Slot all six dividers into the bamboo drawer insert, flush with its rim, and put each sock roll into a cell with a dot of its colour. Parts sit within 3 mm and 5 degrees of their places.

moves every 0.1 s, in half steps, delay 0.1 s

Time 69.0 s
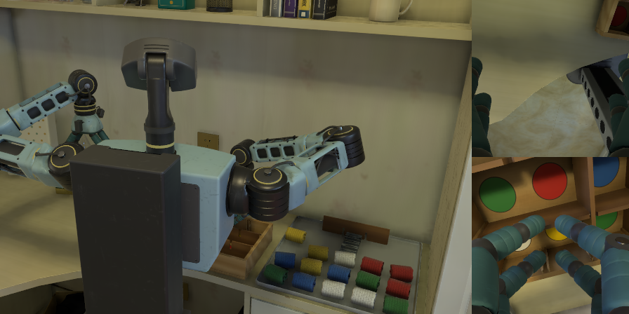C522 R509677567491599508423488562008t519488631i519512631m481513631r481488630e572601518 L395631568500600500597500475112t519566631i519434631m481434631r481566631e341608525

R623504518500550500500t500499500
R623504518500548500500r500499501e540506441
R623506518502548498500e533506448
R623504518502548498500e527504452
R623504518500550498500
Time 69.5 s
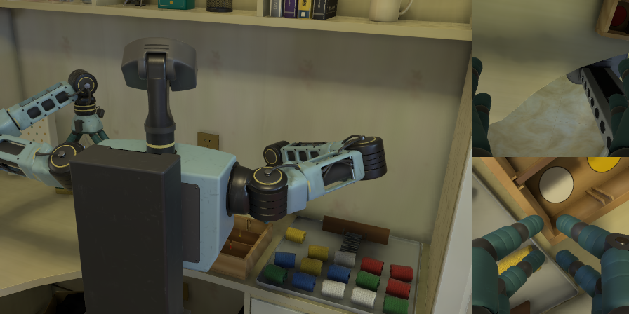C522 R532678571493599511446487583010t519487631i519513631m481513631r481487631e580602507 L395631568500600500597500475112t519566631i519434631m481434631r481566631e341608525

R623504518500550500500
R623504518502550500500
R623504518502550500500
R623504518502548498500
R623504518502548498500e503502492
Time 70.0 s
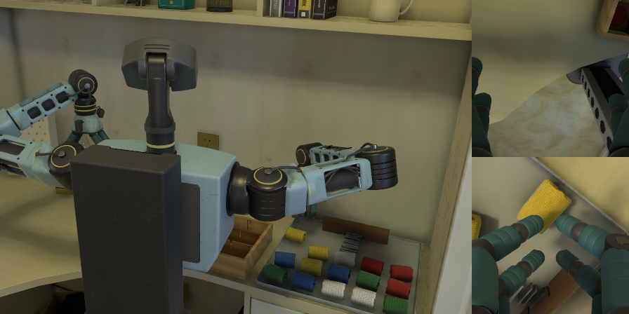C522 R561679576497599513483487598010t519487631i519513631m481513631r481487631e585605498 L395631568500600500597500475112t519566631i519434631m481434631r481566631e341608525

R623504518502550498500
R622502520502550498500
R621504518500550498500
R622504520500548500500
R617502518502546500500
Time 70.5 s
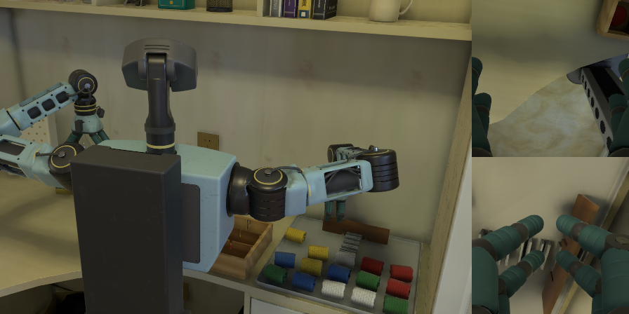C522 R587680580502599513518487597010t519487631i519513631m481513631r481487631e584606499 L395631568500600500597500475112t519566631i519434631m481434631r481566631e341608525

R599502516502540498500
R575500511502532498500
R545500507
R520500503
hold
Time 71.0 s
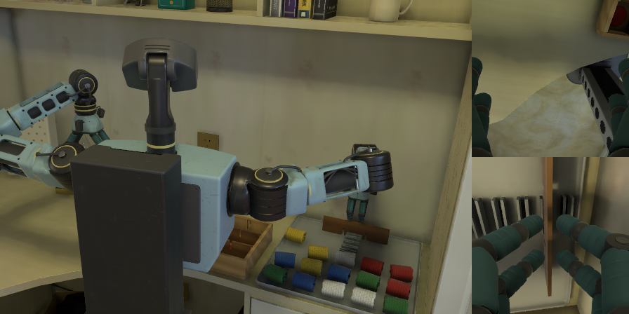C522 R602681583505599513538487592010t519487631i519513631m481513631r481487631e583608503 L395631568500600500597500475112t519566631i519434631m481434631r481566631e341608525

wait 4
R498498500
hold
hold
R498498498
hold
hold
R500516498500502500500
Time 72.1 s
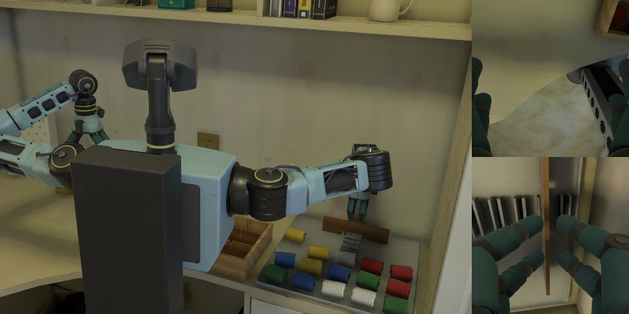C522 R602681583505599513538486592010t519487631i519513631m481513631r481487631e583608503 L395631568500600500597500475112t519566631i519434631m481434631r481566631e341608525

R500534498e495508508
R500544498e493508512
R500542498e495512510
R498528498e496512506
Re496504504
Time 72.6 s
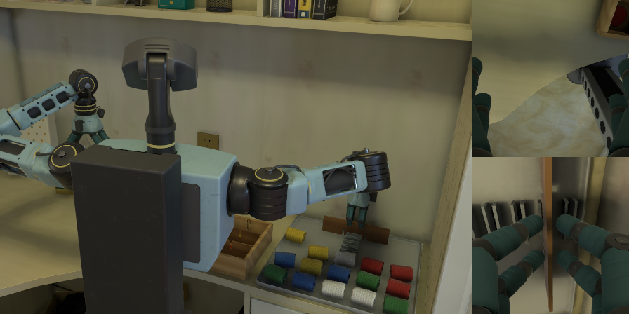C522 R602688583505599513538486591010t519487631i519513631m481513631r481487631e582610505 L395631568500600500597500475112t519566631i519434631m481434631r481566631e341608525

hold
Rt500504500i500494500m500495500r500506500
hold
Rt500505500i500494500m500495500r500506500
Rt500505500i500499499m500495500r500501499
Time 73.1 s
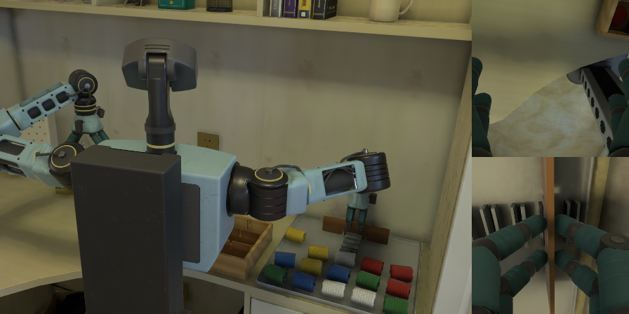C522 R602689583505599513539486591003t519490631i519509632m481510631r481491632e582610505 L395631568500600500597500475112t519566631i519434631m481434631r481566631e341608525

Rt500509496i500485492m500485493r500516492
Rt500518489i500470481m500471482r500530481
Rt500525483i500461470m500463471r500539470
Rt500524484
Rt500523485r500537471
hold
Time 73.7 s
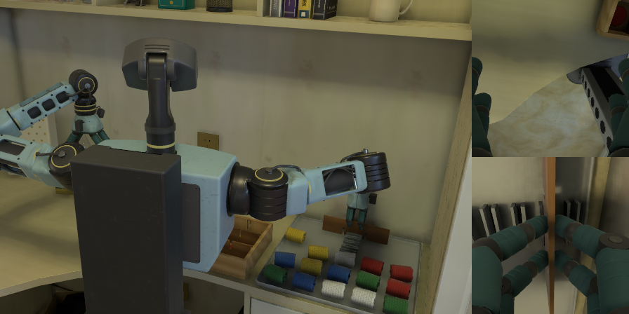C522 R602689583505599513539486591000t519493630i519507631m481507631r481493631e582610505 L395631568500600500597500475112t519566631i519434631m481434631r481566631e341608525

hold
R500476498
R500448498
R496412496
R488392495500498500500
R463408488500484500500
